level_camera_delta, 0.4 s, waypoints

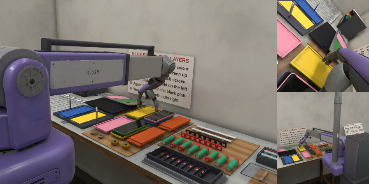R 53 381 1127, 13 99 2, -73 9 68, 88, tips 15 -5 122, 24 98 121, 6 99 123, -8 31 78, -18 32 70. Base. Camera 1237, 1 27 96, 100 -2 0

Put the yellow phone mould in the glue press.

R500512500500500500499t500500500i500500500r500500500l500500500 B500500500
